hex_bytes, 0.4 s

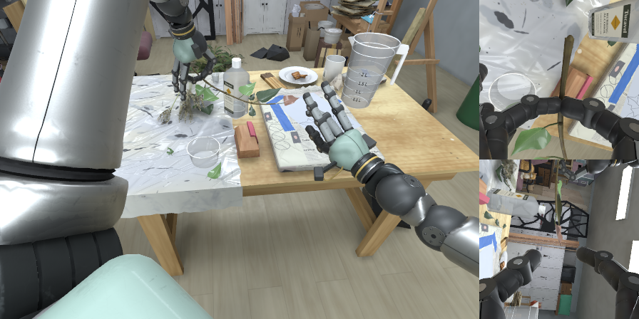R 167 349 484, -52 -7 85, -20 -96 -20, 35, tips 0 -27 145, 23 102 130, 0 25 146, -23 102 130. L -114 353 711, 16 96 24, 81 -26 52, 0, tips 0 10 129, 23 -78 145, 0 -4 131, -23 -78 145. Camera 596, 0 69 72, 100 0 0

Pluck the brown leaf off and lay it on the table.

81C7F684A7577DF7FEB858008008008008008008008008008008008007FF8007EA80B7FD7ACFEF800800800800800800800800800800800800
